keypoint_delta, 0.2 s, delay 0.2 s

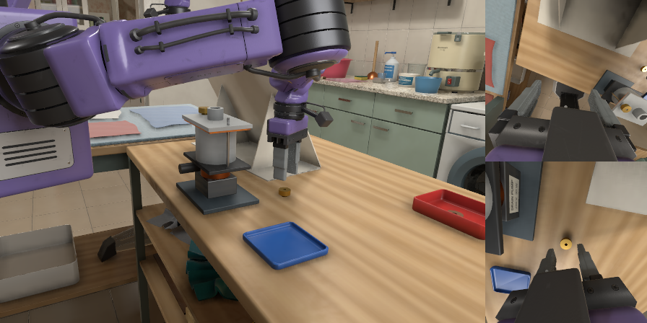R 103 268 763, 0 100 0, 57 0 82, 44. L -171 69 1007, 0 100 0, 68 0 -74, 94. Base. Camera 328, 1 31 95, 100 -2 0

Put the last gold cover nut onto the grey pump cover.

R500540500500501500500501500 L500500500
